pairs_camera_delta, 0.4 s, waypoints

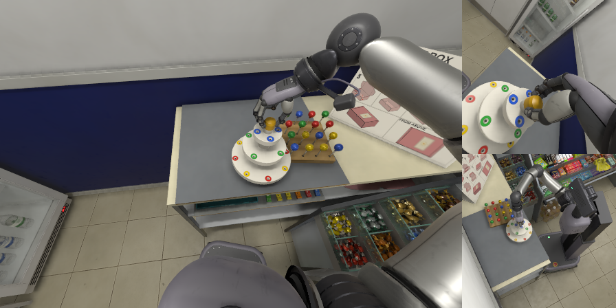R 98 -78 406, 2 56 83, -99 -9 9, 21, tips 13 22 104, 20 54 105, 5 57 106, -8 34 54. Base. Head 9 56. Camera 511, 0 -55 -83

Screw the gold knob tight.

position x=+0 y=-1 z=+0 rotation rx=+0.6 ry=+33.3 rz=+49.9 grip=-15 thumb thumb_x=+1 thumb_y=+19 thumb_z=-6 index index_x=-2 index_y=-11 index_z=-4 middle middle_x=-1 middle_y=-13 middle_z=-5 ring ring_x=+0 ring_y=+0 ring_z=-4 | base forward=+0 left=+0 turn_left=+0.0 | head pan=-0.3 tilt=-0.5
